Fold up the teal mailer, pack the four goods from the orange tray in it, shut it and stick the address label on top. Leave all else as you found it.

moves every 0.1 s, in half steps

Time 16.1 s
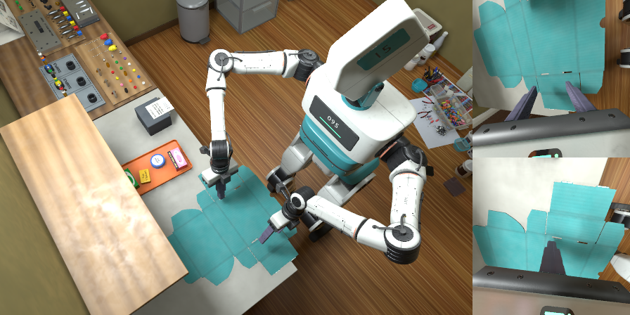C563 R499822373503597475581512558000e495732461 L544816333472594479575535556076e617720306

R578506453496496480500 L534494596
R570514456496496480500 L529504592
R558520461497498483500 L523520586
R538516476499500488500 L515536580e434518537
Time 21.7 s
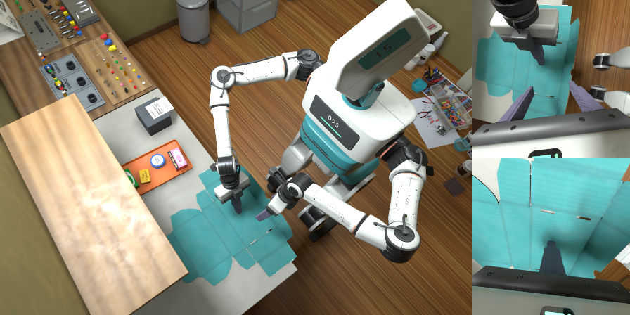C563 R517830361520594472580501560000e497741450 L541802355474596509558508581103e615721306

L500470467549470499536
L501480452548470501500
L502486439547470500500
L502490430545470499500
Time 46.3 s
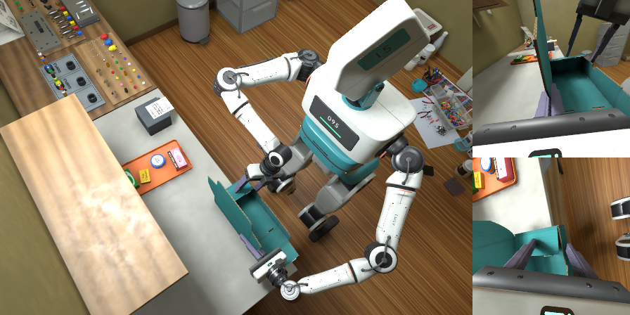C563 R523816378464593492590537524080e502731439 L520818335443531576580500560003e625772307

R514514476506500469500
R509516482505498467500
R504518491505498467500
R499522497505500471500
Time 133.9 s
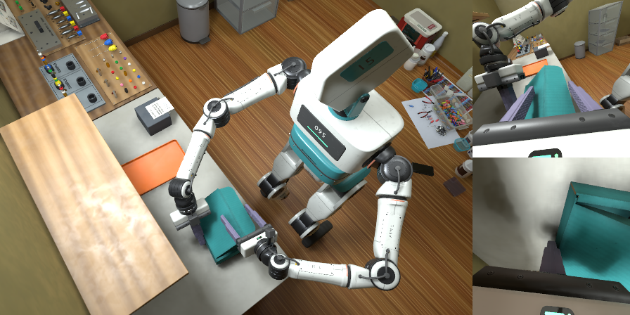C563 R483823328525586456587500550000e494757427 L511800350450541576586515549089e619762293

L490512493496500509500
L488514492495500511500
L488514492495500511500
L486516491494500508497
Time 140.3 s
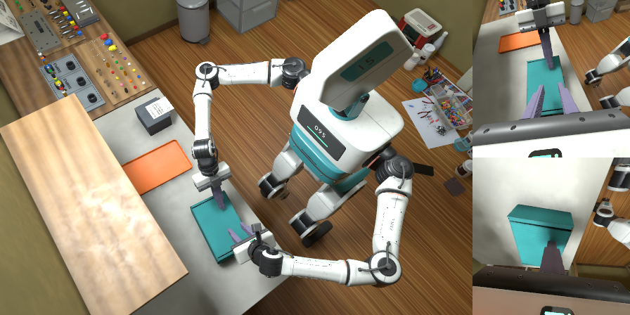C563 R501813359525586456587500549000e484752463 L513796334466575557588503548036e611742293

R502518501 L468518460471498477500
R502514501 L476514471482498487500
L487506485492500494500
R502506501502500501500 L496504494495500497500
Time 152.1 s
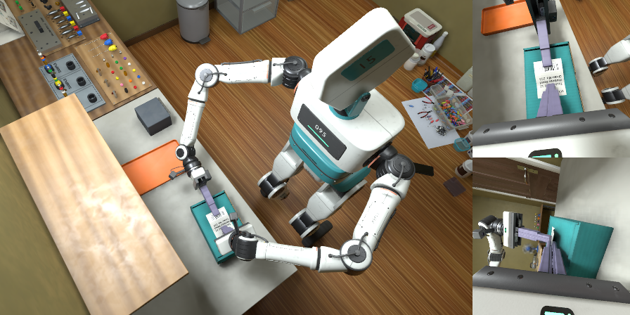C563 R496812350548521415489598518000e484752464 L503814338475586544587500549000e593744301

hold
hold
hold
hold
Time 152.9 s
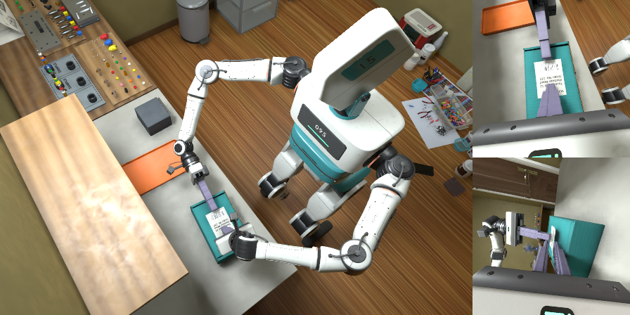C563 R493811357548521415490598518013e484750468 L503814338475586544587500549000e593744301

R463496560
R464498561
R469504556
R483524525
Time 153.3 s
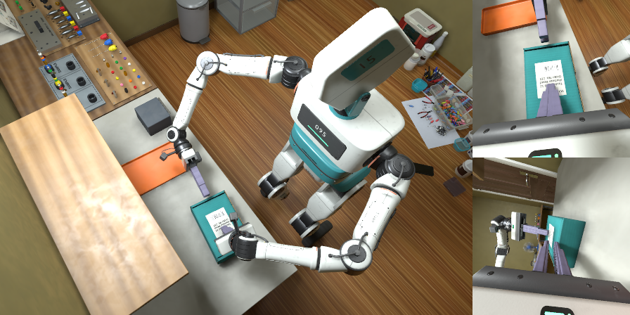C563 R486810369548521415490598518013e485749476 L503814338475586544587500549000e593744301

R502542496 L499512502
R506530487 L492512512
R501510494 L485512526
L483512536
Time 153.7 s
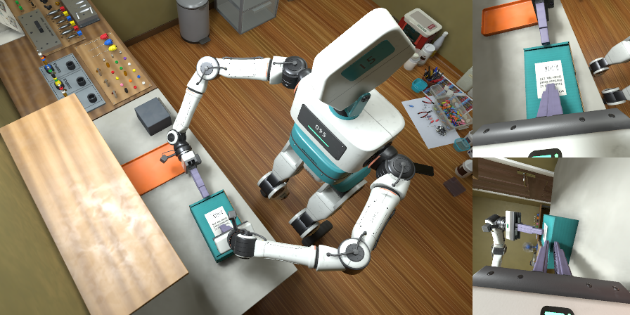C563 R485816369548521415490598518013e485752473 L501814340475587543587500549000e592744302

L483512541
L481512540
L480514542
L482514542
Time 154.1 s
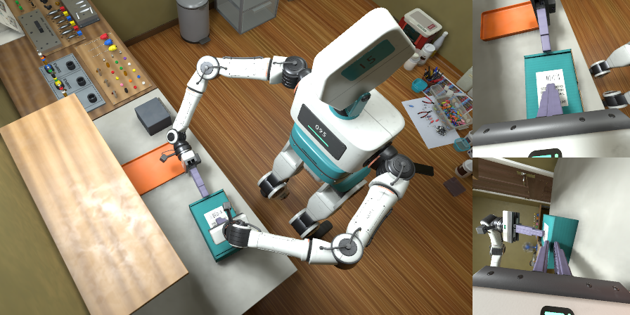C563 R485816370548521415490598519013e485752474 L497814347476587542587500549000e587744305

L481512544
L481514544
L481508540
L489480528
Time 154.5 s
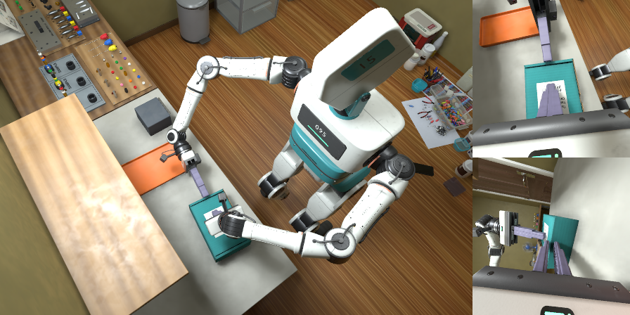C563 R485816370548521415490598519013e485752474 L494814354476587543587500549000e582744309

R500500500500502500500 L499448511503500499540
R488488521500512500500 L511434487502500501540e517460488
R475474543500522500500 L523442475502500501540
R470464550500528500500 L535450464500500500540
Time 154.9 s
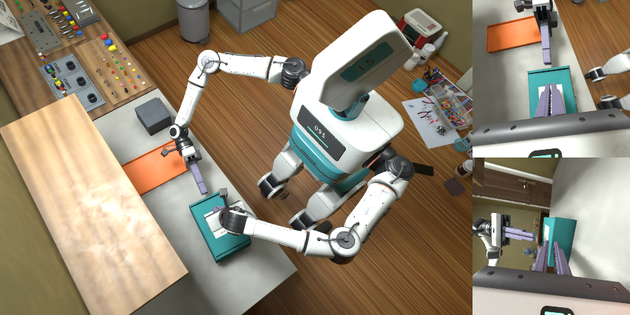C563 R483813374540521411492598519013e487750483 L496802353476587543587500549015e585737307

R468458544500528500540e525468578 L547452452500500500540
R469454541500528500540 L553456445500500500540
R471454537500528500540 L554460444500502500540
R473456534500526500540 L551464449501502498540
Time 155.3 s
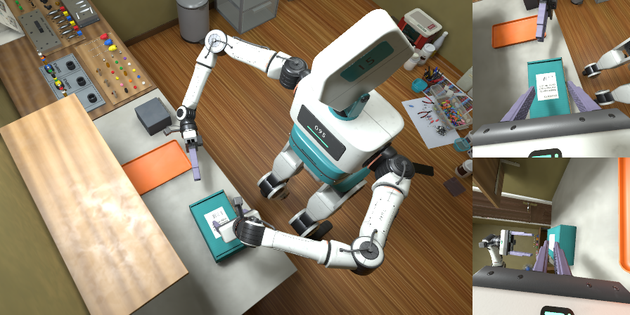C563 R476803383519521404496598521021e494744500 L507792341475587543587500549094e598732299

R475460528500522500540 L544468454501500498534
R484474519498514499540 L527478471
R493488510498506499540 L513490486
R496496505500502500540 L504498495
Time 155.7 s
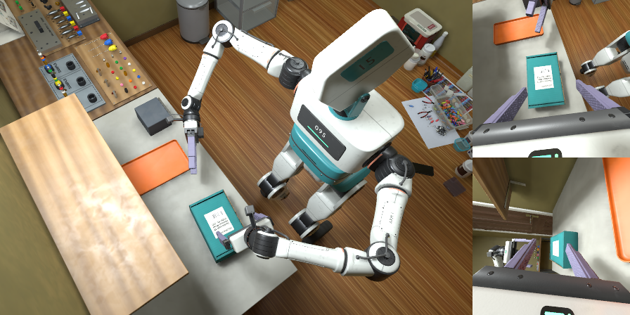C563 R472797388508521402499598521089e499743509 L514787334476587544587500549128e605731296

R497498501500500500539
L501500498
hold
hold
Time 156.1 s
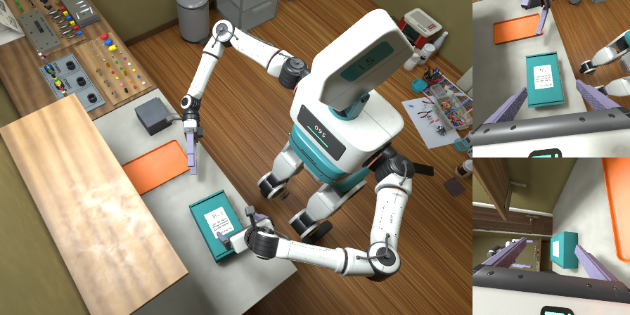C563 R472797388508521402499598521128e499743509 L514787334476587544587500549128e605731296

hold
hold
hold
hold
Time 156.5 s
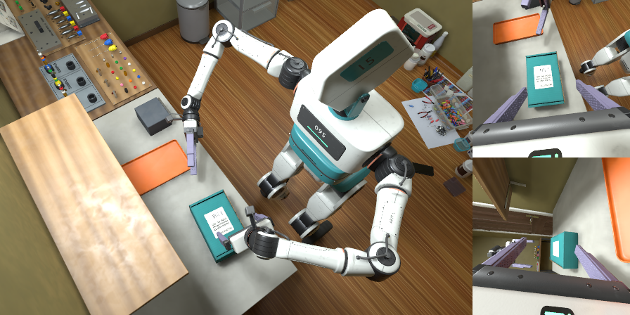C563 R472797388508521402499598521128e499743509 L514787334476587544587500549128e605731296

hold
hold
hold
hold
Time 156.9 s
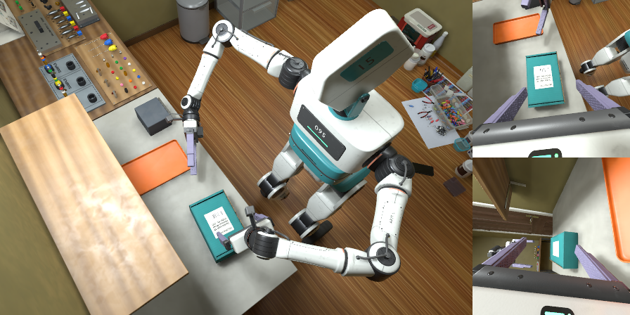C563 R472797388508521402499598521128e499743509 L514787334476587544587500549128e605731296

done
